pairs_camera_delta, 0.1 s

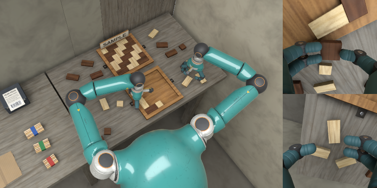R 274 -101 1571, -5 47 88, -81 -54 23, 44, tips 0 -31 130, 12 30 131, -12 30 131. L -28 40 1532, -5 47 88, 5 88 -47, 28, tips 0 25 130, 12 -21 131, -12 -21 131. Base. Camera 1423, 5 -47 -88

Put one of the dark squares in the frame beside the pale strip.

R: position x=+0 y=+0 z=+0 grip=+1 thumb thumb_x=+0 thumb_y=+0 thumb_z=+0 index index_x=+0 index_y=+0 index_z=+0 middle middle_x=+0 middle_y=+0 middle_z=+0 | L: position x=+4 y=-16 z=+9 rotation rx=+0.6 ry=-4.0 rz=-8.1 grip=-15 thumb thumb_x=+0 thumb_y=-5 thumb_z=-3 index index_x=+0 index_y=+4 index_z=-2 middle middle_x=+0 middle_y=+4 middle_z=-2
